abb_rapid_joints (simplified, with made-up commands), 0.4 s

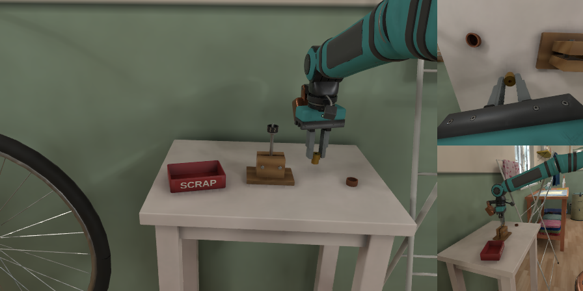R joints -28 14 94 0 72 -10, 708 337 849, 0 -1 -100, -61 79 0, 22. Camera -163 184 1214, 83 41 -38, 45 -90 1
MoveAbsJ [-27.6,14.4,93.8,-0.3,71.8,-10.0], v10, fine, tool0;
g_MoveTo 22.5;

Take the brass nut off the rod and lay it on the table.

MoveAbsJ [-27.6,15.0,95.0,-0.3,70.0,-10.1], v40, fine, tool0;
g_MoveTo 0.1;
